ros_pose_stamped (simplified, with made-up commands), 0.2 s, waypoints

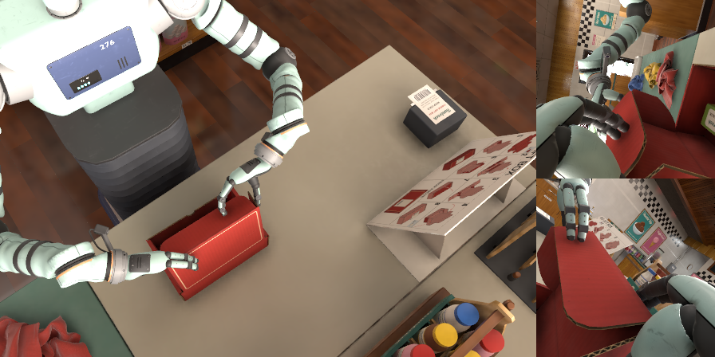R 526 -88 192, 18 42 -89, 54 71 45, 72, tips 11 -3 104, 18 81 105, 3 81 105. L 494 92 203, 46 -43 -78, 22 90 -37, 72, tips 12 4 104, 17 -80 106, 4 -81 105. Base. Camera 838 -93 1123, -35 27 -90, 59 81 1
right_pose: {position: {x: 0.5258, y: -0.0883, z: 0.1923}, orientation: {x: 0.296, y: 0.925, z: 0.236, w: 0.020}}
right_gripper: {position: 0.0715}
right_thumb: {thumb_x: 0.0112, thumb_y: -0.0033, thumb_z: 0.1041}
right_index: {index_x: 0.0183, index_y: 0.0808, index_z: 0.1052}
right_middle: {middle_x: 0.0033, middle_y: 0.0808, middle_z: 0.1050}
left_pose: {position: {x: 0.4943, y: 0.0917, z: 0.2028}, orientation: {x: 0.058, y: 0.941, z: -0.213, w: 0.258}}
left_gripper: {position: 0.0720}
left_thumb: {thumb_x: 0.0121, thumb_y: 0.0041, thumb_z: 0.1043}
left_index: {index_x: 0.0174, index_y: -0.0797, index_z: 0.1058}
left_middle: {middle_x: 0.0035, middle_y: -0.0813, middle_z: 0.1054}
base: {forward: 0.0000, left: 0.0000, turn_left: 0.000}

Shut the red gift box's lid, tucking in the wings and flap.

right_pose: {position: {x: 0.4876, y: -0.0729, z: 0.1723}, orientation: {x: 0.247, y: 0.927, z: 0.279, w: 0.042}}
right_gripper: {position: 0.0705}
right_thumb: {thumb_x: 0.0131, thumb_y: -0.0019, thumb_z: 0.1043}
right_index: {index_x: 0.0182, index_y: 0.0801, index_z: 0.1055}
right_middle: {middle_x: 0.0033, middle_y: 0.0809, middle_z: 0.1050}
left_pose: {position: {x: 0.4524, y: 0.0851, z: 0.1828}, orientation: {x: 0.121, y: 0.936, z: -0.179, w: 0.279}}
left_gripper: {position: 0.0589}
left_thumb: {thumb_x: 0.0131, thumb_y: 0.0008, thumb_z: 0.1045}
left_index: {index_x: 0.0183, index_y: -0.0803, index_z: 0.1057}
left_middle: {middle_x: 0.0034, middle_y: -0.0810, middle_z: 0.1053}
base: {forward: -0.0003, left: -0.0008, turn_left: 0.001}
